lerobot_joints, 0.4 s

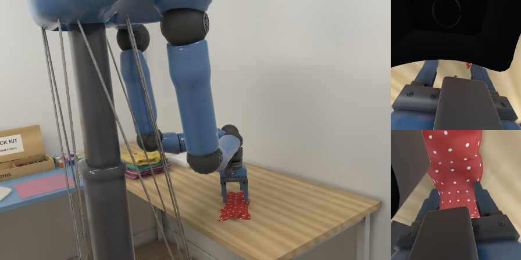R joints -44 7 84 0 -91 -13, 363 61 828, 0 -1 -100, 85 -53 0, 68. L joints -8 -2 95 0 -92 -119, 418 170 829, 0 0 -100, -80 60 0, 64. Torso joints 777. Base. Camera -304 -1041 1368, 42 88 -20, 89 -44 -7
{"right_j1.pos": -44.5, "right_j2.pos": 6.5, "right_j3.pos": 84.2, "right_j4.pos": -0.2, "right_j5.pos": -91.0, "right_j6.pos": -13.4, "right_grip.pos": 72, "left_j1.pos": -7.8, "left_j2.pos": -2.4, "left_j3.pos": 94.5, "left_j4.pos": -0.1, "left_j5.pos": -92.1, "left_j6.pos": -119.2, "left_grip.pos": 68, "t1.pos": 776.9, "forward.pos": 0.0, "left.pos": 0.0, "turn_left.pos": 0.0}

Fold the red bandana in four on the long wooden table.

{"right_j1.pos": -44.5, "right_j2.pos": 6.8, "right_j3.pos": 81.9, "right_j4.pos": -0.2, "right_j5.pos": -88.8, "right_j6.pos": -13.3, "right_grip.pos": 72, "left_j1.pos": -7.8, "left_j2.pos": -2.2, "left_j3.pos": 92.3, "left_j4.pos": 0.0, "left_j5.pos": -90.1, "left_j6.pos": -119.4, "left_grip.pos": 69, "t1.pos": 777.0, "forward.pos": 0.1, "left.pos": -0.2, "turn_left.pos": 0.0}
